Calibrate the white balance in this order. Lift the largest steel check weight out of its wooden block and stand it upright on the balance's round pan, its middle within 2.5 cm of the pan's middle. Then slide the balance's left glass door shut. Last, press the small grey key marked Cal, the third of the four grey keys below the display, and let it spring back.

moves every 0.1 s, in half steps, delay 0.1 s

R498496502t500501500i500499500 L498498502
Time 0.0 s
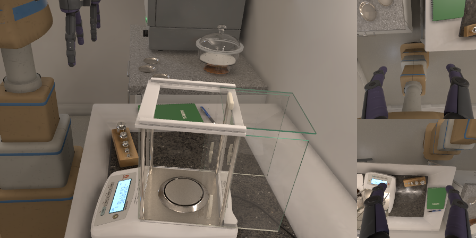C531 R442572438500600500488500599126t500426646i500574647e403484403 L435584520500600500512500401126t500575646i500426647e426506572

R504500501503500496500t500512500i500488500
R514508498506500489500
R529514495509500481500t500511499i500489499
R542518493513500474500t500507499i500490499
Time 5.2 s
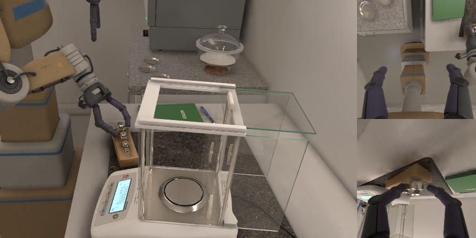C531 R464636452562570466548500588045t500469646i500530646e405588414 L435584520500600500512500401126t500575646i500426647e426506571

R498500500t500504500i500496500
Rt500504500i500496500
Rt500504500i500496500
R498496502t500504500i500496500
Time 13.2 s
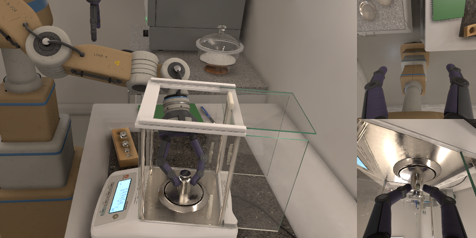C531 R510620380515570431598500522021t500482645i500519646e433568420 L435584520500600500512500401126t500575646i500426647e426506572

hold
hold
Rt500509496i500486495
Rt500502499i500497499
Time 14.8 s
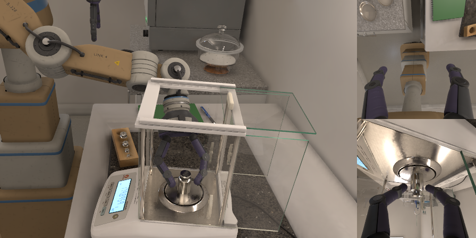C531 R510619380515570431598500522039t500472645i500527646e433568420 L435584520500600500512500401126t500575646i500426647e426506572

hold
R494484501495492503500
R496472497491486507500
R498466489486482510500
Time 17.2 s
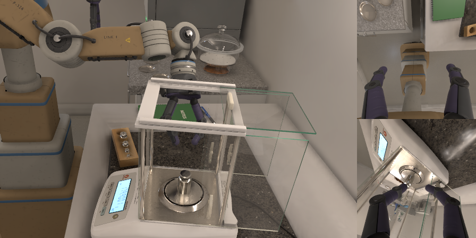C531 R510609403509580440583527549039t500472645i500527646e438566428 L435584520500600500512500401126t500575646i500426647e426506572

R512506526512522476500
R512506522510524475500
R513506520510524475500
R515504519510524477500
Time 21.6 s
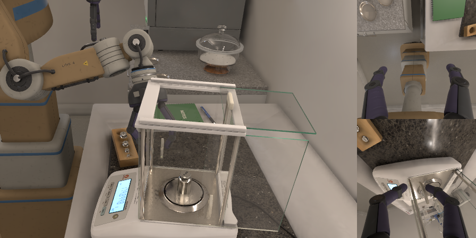C531 R493616406522585453595471492039t500472645i500527647e416586421 L435584520500600500512500401126t500575646i500426647e426506572

R494496501
R492496501
hold
R494496501
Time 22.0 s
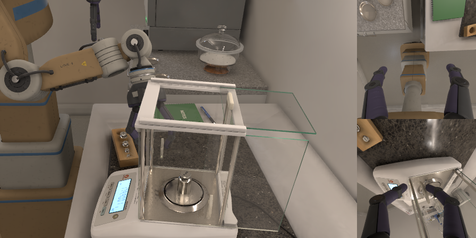C531 R492616406523585453595470492040t500472645i500528647e415587421 L435584520500600500512500401126t500575646i500426647e426506572

R493496503
R491496503
R491496503
R491496503
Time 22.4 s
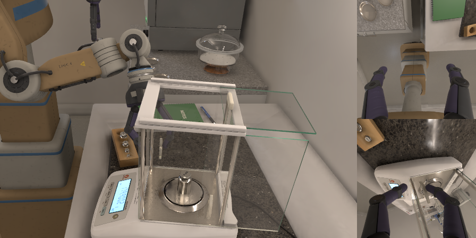C531 R491616406523585453595470492040t500472645i500528647e414587421 L435584520500600500512500401126t500575646i500426647e426506572

R489496502
R490496500i500496499
R498496502
Ri500493498
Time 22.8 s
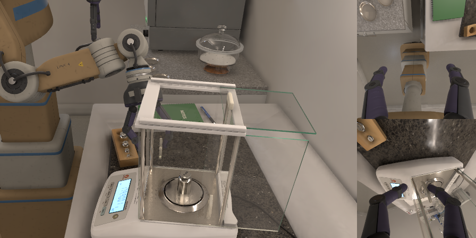C531 R490616406523585453595470493044t500472645i500532647e413587420 L435584520500600500512500401126t500575646i500426647e426506572

Ri500493498
R498496502i500493498
Ri500492498
hold
R499494506i500492498
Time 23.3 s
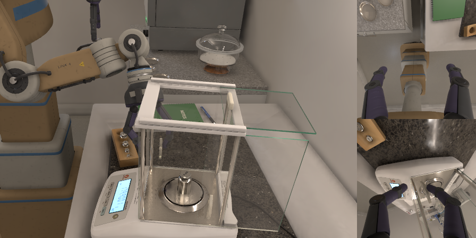C531 R491616406523585453595470492041t500472645i500530647e414587420 L435584520500600500512500401126t500575646i500426647e426506572

R505488519
R508482536i500492498
R501480545502494498500i500496500
R485486540508488499500i500503501
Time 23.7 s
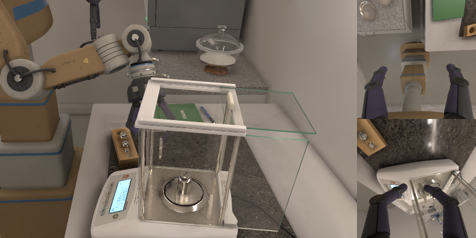C531 R492614410523585453595470493034t500472645i500523645e416586422 L435584520500600500512500401126t500575646i500426647e426506572

R453498514512484500500i500505502
R431506486514482500500
R423510463514484502500
R429512451511486504500
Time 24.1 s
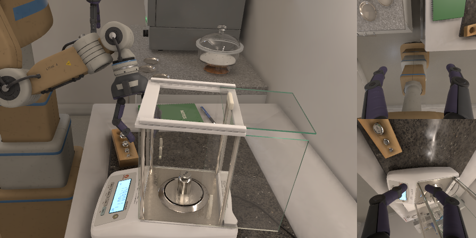C531 R480615410529590467595470503038t500472645i500527647e404595425 L434584520500600500512500401126t500575646i500426647e426506571

R436514445509490506500
R440514437509492508500
R443516429510492510500
R446520424512492512500
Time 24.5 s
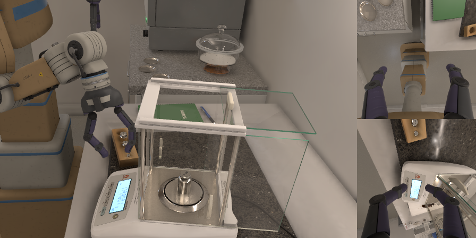C531 R467618397527593477596474507039t500472645i500527647e398599432 L435584520500600500512500401126t500575646i500426647e426506572

R451526421514492515500
R459530428514492515500
R472532440512494514500
R485532457510496512500
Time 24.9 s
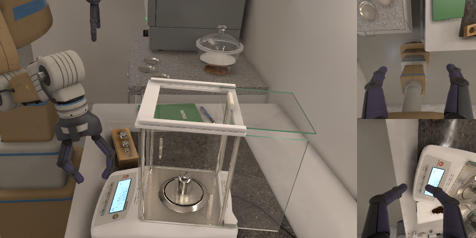C531 R459625383520597488598481511039t500472645i500527647e401598432 L435584520500600500512500401126t500575646i500426647e426506572

R494526473505498509500
R498518488501500504500
R499508496500500502500
hold
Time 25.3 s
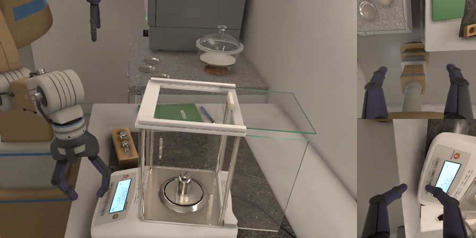C531 R458631378514599492598487511039t500472645i500527647e404596428 L435584520500600500512500401126t500575646i500426647e426506572

hold
hold
R500498502
R502502502
R504506503
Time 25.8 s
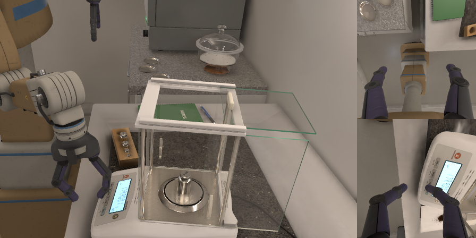C531 R458631378514599492598487511039t500472645i500527647e404595428 L435584520500600500512500401126t500575646i500426647e426506572

R504506503
R504504503
R502502502
R500502502
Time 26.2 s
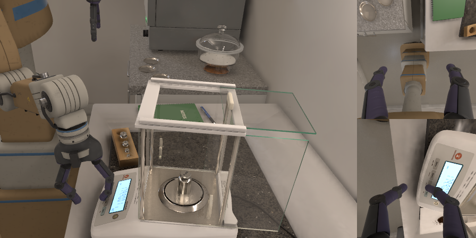C531 R460633378514599492598487511039t500472645i500527647e405595428 L435584520500600500512500401126t500575646i500426647e426506572

R500502502
hold
R500500502
R500500500
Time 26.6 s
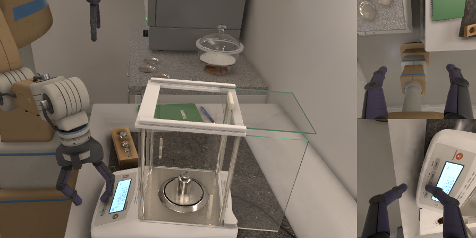C531 R460634378514599492598487511039t500472645i500527647e405595428 L435584520500600500512500401126t500575646i500426647e426506572

R500502502
R500502502i500501500
R500502502
R498496502
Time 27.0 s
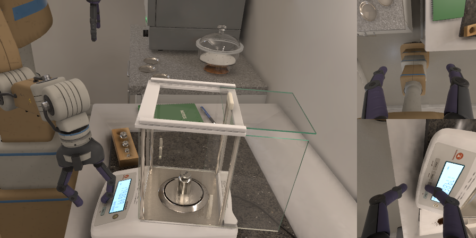C531 R460635378515599492598486511038t500472645i500526646e405595428 L435584520500600500512500401126t500575646i500426647e426506572

Ri500503501
hold
Ri500503501
hold
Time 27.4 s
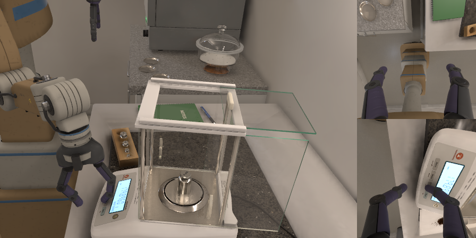C531 R460634378514599492598487511038t500472645i500526646e405595428 L435584520500600500512500401126t500575646i500426647e426506572

Ri500504501
R496494501
R493488503
R489480502
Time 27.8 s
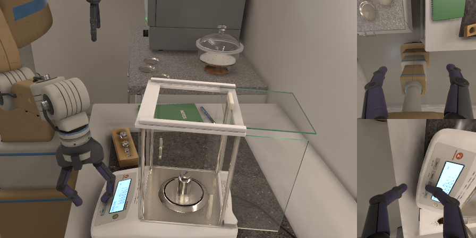C531 R460634378514599492598487511040t500472645i500528647e405595428 L435584520500600500512500401126t500575646i500426647e426506572

R488472502i500499500
R488474502
R493484503
hold
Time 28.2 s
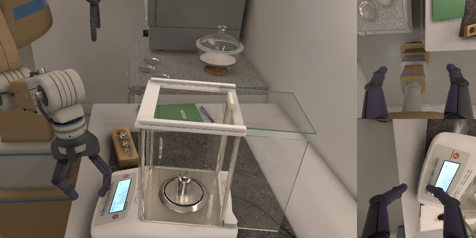C531 R458630378514599492598487511040t500472645i500528647e404595428 L435584520500600500512500401126t500575646i500426647e426506572

hold
hold
R489480502495500495500t500489501i500511500
R483462503490500490500t500477501i500522500
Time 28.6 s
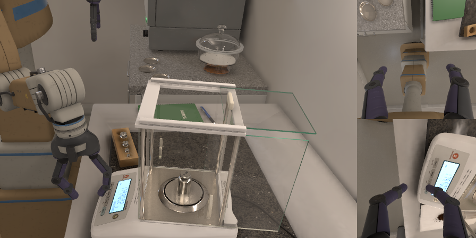C531 R458629378515599491598486511040t500472646i500528647e404595428 L435584520500600500512500401126t500575646i500426647e426506572

R477448504484500485500t500467500i500533499
R473440504483500483500t500463499i500535500
R473438506483500483500t500475499i500527499
R477442504482500485500t500486499
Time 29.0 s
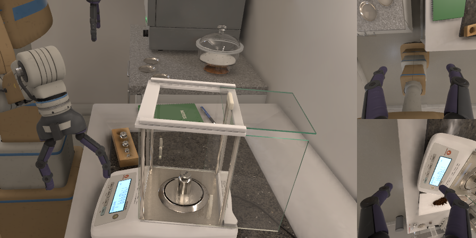C531 R453616378527594478596475514123t500429646i500568647e398599432 L435584520500600500512500401126t500575646i500426647e426506572

R481454503486500487500
R486470502491500492500t500499500
R491484503
R496492501498500500500
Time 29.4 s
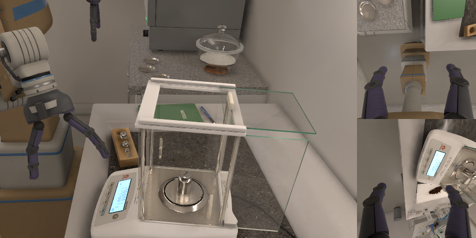C531 R450610378533590472594470516126t500425646i500574647e396600434 L435584520500600500512500401126t500575646i500426647e426506572

hold
hold
hold
hold
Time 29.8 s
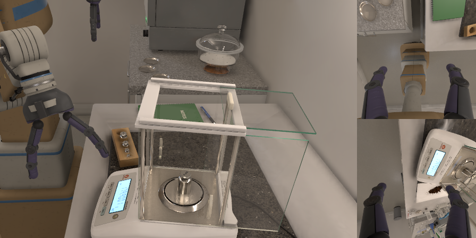C531 R450610378533590471594471516126t500425646i500574647e396600434 L435584520500600500512500401126t500575646i500426647e426506572

hold
hold
hold
hold
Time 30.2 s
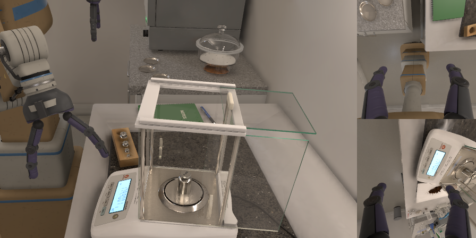C531 R450610378533590471594471516126t500425646i500574647e396600434 L435584520500600500512500401126t500575646i500426647e426506572

done
